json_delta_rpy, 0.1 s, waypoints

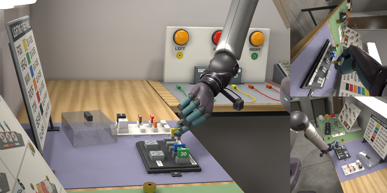R 461 356 921, 71 23 -67, -26 96 7, 0, tips 15 36 124, 16 55 125, 7 44 65, -10 42 58, -22 41 53. Camera 407 1306 1231, 14 -96 -23, -99 -15 3

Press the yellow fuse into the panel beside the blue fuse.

{"arm": {"position": {"x": -0.6, "y": 1.2, "z": -9.8}, "rotation": {"roll": -0.1, "pitch": 0.0, "yaw": 3.7}, "thumb": {"thumb_x": 1.6, "thumb_y": 7.2, "thumb_z": -2.1}, "index": {"index_x": 1.0, "index_y": -6.1, "index_z": -1.8}, "middle": {"middle_x": -0.1, "middle_y": -0.1, "middle_z": -0.2}, "ring": {"ring_x": 0.7, "ring_y": -0.4, "ring_z": 0.1}, "little": {"little_x": 0.5, "little_y": 0.0, "little_z": -0.1}}}
